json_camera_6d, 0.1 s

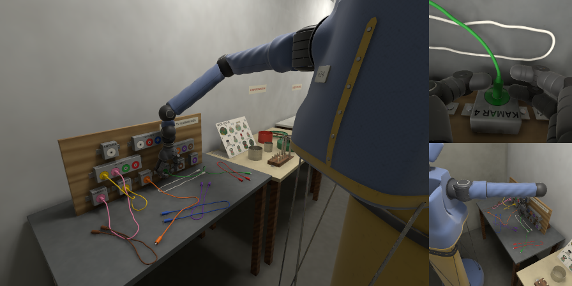R -268 180 1215, -10 92 39, -65 24 -72, 23, tips 0 -24 158, 15 22 160, -15 22 160. Base. Camera 610, 0 -95 -31
{"arm": {"position": [-0.268, 0.180, 1.215], "rotation": [0.756, 0.323, -0.570, -0.648, 0.239, -0.723], "gripper": 0.023, "thumb": [0.000, -0.024, 0.158], "index": [0.015, 0.022, 0.160], "middle": [-0.015, 0.022, 0.160]}, "base": [0.000, 0.000, 0.000]}

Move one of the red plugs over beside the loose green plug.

{"arm": {"position": [-0.260, 0.170, 1.205], "rotation": [0.756, 0.322, -0.570, -0.648, 0.239, -0.723], "gripper": 0.022, "thumb": [0.000, -0.024, 0.158], "index": [0.015, 0.022, 0.160], "middle": [-0.015, 0.022, 0.160]}, "base": [0.000, 0.000, 0.000]}
